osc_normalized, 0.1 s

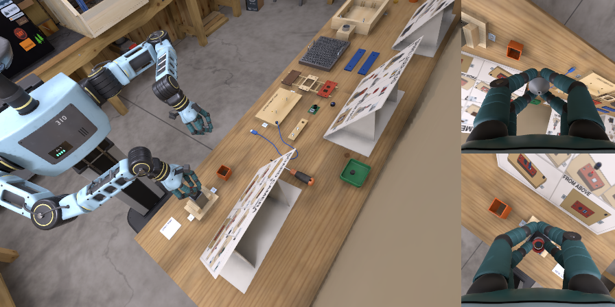R 543 163 158, 33 28 -90, 64 -77 0, 0, tips 19 -6 131, 19 4 131, -19 17 131, -19 -17 131. L 428 364 194, 38 14 -91, -48 87 -7, 3, tips 19 11 130, 19 -9 130, -19 -7 130, -19 9 130. Base. Camera 963 65 861, -47 33 -82, 76 63 -18

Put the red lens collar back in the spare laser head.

[0.002, 0.001, -0.016, 0.000, 0.000, 0.000, 1.00, 0.000, 0.000, 0.000, 0.000, 0.000, 0.000, 0.000, 0.000, 0.000, 0.000, 0.000, 0.000, 0.000, 0.000, 0.000, 0.000, 0.000, 0.000, 1.00, 0.000, 0.000, 0.000, 0.000, 0.000, 0.000, 0.000, 0.000, 0.000, 0.000, 0.000, 0.000, 0.000, 0.000, 0.000]
